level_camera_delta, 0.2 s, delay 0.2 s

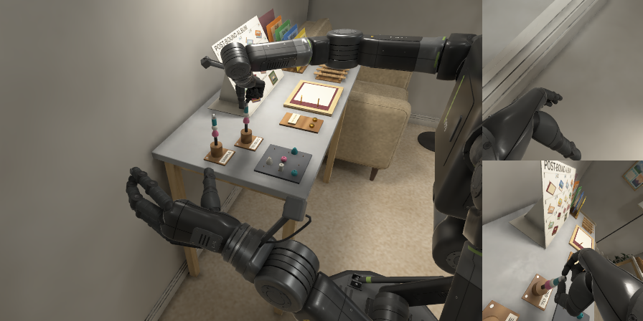R 8 516 900, 0 100 0, 41 0 91, 5, tips 17 32 106, 18 60 108, 7 45 62, -10 42 56, -22 41 51. L -109 327 360, -41 -5 91, 86 32 40, 96, tips 15 12 123, 21 -106 124, 4 -106 125, -13 -107 122, -28 -104 102. Base. Camera 662, -1 64 77, 100 2 0

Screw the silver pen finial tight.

R501500502500408500502t501499500i500503500m500499506r500499505l501498504 L500500500500500500500 B500500500
